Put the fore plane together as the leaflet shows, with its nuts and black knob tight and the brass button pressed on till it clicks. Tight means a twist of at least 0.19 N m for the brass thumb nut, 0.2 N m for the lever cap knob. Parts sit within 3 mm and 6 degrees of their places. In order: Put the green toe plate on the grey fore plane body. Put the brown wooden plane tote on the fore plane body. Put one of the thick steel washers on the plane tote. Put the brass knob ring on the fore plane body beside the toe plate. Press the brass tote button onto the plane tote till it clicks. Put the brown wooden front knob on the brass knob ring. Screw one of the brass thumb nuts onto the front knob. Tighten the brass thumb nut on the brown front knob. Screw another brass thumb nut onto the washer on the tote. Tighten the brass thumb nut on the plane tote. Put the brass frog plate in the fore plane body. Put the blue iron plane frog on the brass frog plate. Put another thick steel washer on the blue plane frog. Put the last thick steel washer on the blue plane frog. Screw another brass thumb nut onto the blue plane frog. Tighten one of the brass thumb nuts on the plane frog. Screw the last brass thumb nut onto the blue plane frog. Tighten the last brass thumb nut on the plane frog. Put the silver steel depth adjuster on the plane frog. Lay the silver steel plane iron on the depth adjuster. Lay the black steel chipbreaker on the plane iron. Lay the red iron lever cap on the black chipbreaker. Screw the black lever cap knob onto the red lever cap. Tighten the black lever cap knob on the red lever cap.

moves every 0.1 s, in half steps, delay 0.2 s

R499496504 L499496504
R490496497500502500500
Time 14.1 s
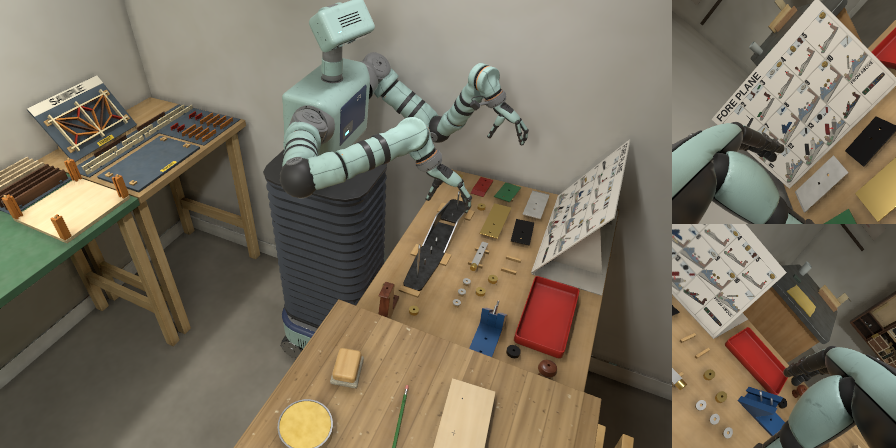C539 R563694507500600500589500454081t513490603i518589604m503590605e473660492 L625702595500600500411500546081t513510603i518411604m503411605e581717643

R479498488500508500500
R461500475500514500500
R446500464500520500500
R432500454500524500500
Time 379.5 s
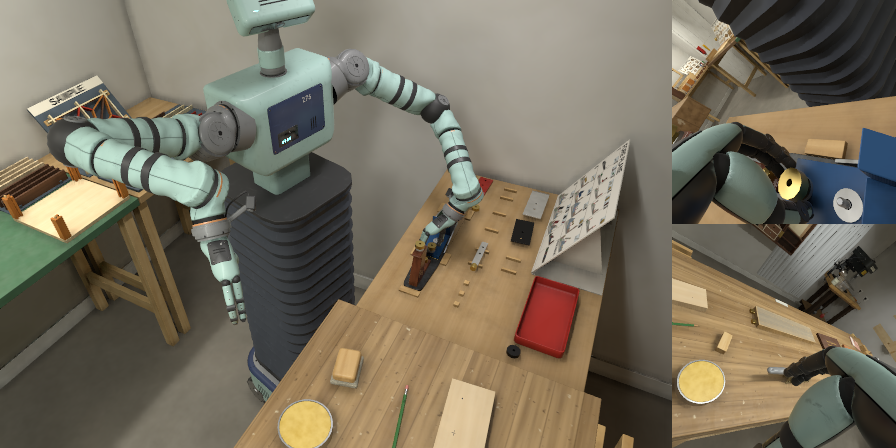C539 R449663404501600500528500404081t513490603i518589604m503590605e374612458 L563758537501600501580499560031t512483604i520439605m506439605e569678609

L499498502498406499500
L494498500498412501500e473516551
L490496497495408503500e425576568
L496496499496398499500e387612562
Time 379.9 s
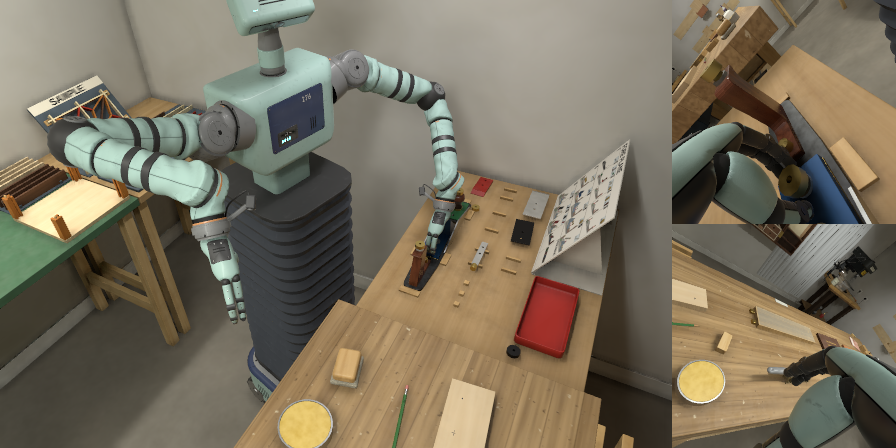C539 R449664404501600500528500404081t513490603i518589604m503590605e374612458 L563758537500600502520498598031t512483604i520439605m506439605e566677621

L503496503499392498500
L505496504499390496500
L503498503499388496500
L501498502499388496500t500498500i500503500m500503500
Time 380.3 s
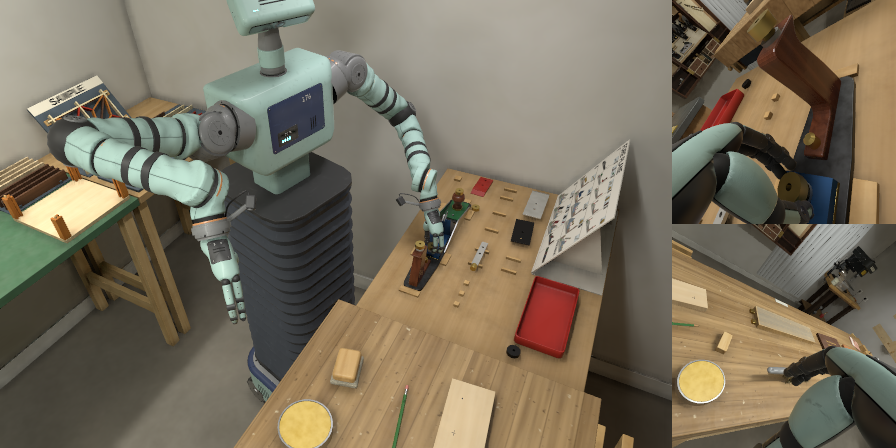C539 R449663405501600500528500404081t513490603i518589604m503590605e374612458 L563758537499600500436499577031t513483604i520439605m506439605e540700628

L501498502501390496500t500495500i500505500m500505500
L499498502502398499500i500505500e385548399
L498498501502436499500t500496500i500505500m500505500
L499498502503482497500t500501500i500505500m500505500
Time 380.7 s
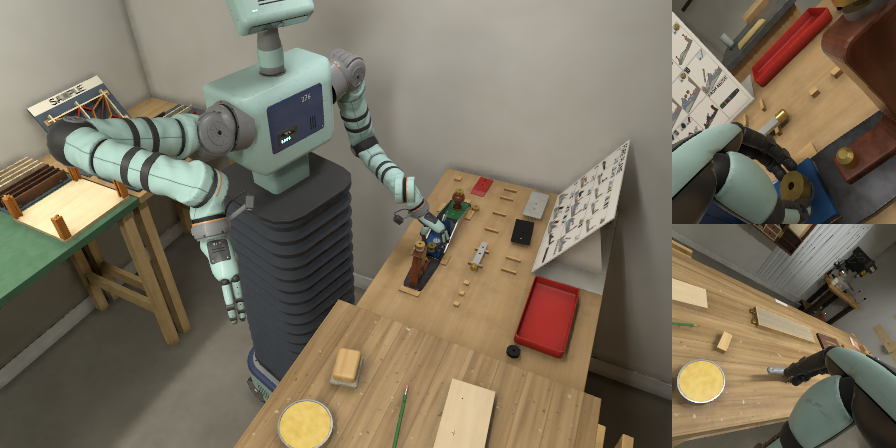C539 R448664404501600500528500404081t513490603i518589604m503590605e374612458 L563758537499600499402499517024t512480604i520443605m506443605e511716611

L503498503501538496500i500505500m500505500e546486544
L501498502501586498500t501496499i499502499m500501499
L499498502500606500500t502487497i499503498m499503498
L498498501499610502500t502481495i499506498m499505497e642416578
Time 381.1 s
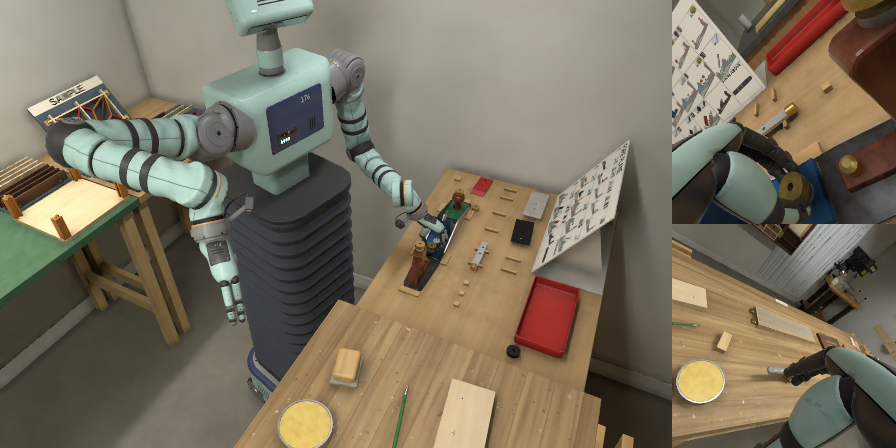C539 R449663404501600500528500404081t513490603i518589604m503590605e374612458 L563758537501600500412501548022t513480604i520446605m506446605e519713618

L498498501499610502500t501481495i499508498
L498498501499610502500t500483495i499508498m500507497
L499496502501604504500
L501496502501598504500m500509497
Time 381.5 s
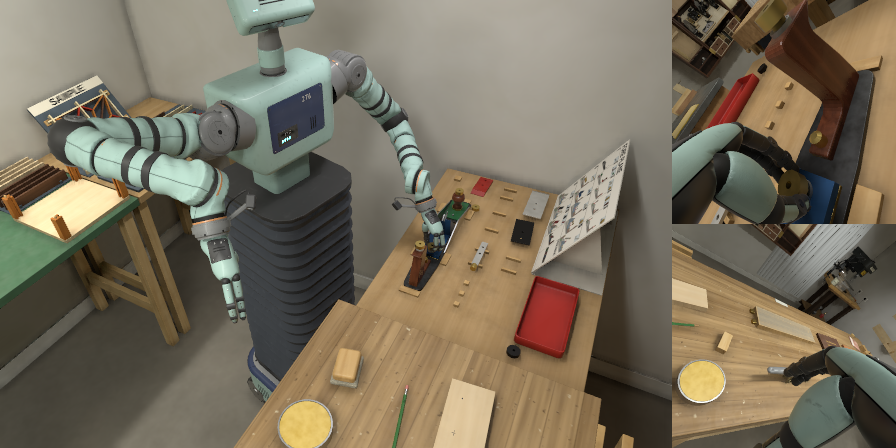C539 R449663405501600500528500404081t513490603i518589604m503590605e374612458 L562758537501600500467501595018t513477604i520447605m505445605e549693629

L505496504499590502500e591402436
L510496503500584500500
L508496502500586500500
L504496501499596502500t497486496i498508498
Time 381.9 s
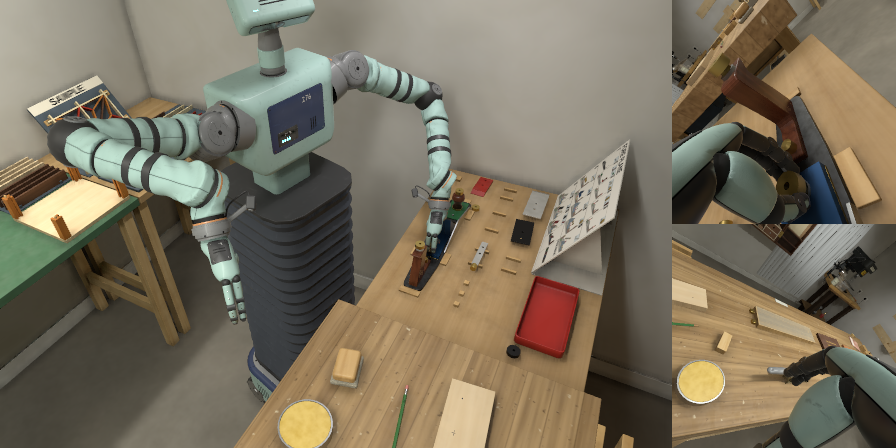C539 R449664404501600500528500404081t513490603i518589604m503590605e374612458 L563758537501600500535499594017t515476604i520446605m505445605e568674618

L504496499499606502500
L504496499499610502500t496487496
L502496499500610500500
L501496498500610500500
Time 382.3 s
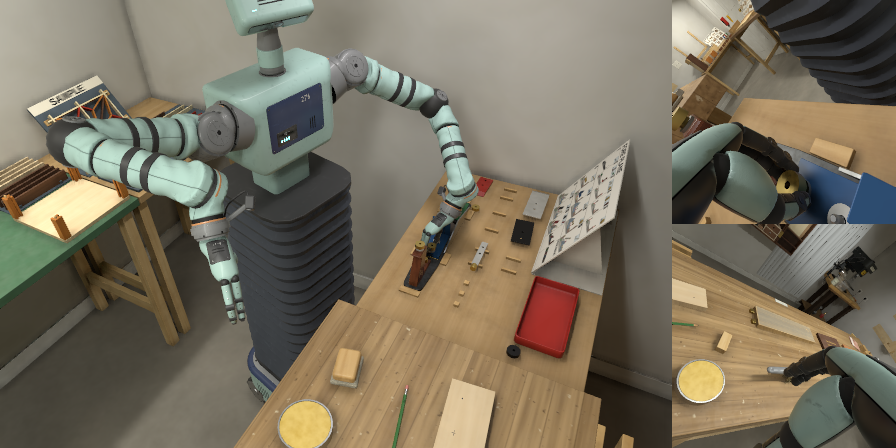C539 R449663404501600500528500404081t513490603i518589604m503590605e374612458 L563758538500600499591500542017t515475604i520446605m505444605e570677605

L501496496502598499500t497491497i499506498m500507497e500496413
L501496496502556499500t500497499i500501499m500502499
L501496498500506500500t501500500i500499500m500499500
L498496499500452500500t500501500i500499500m500499500
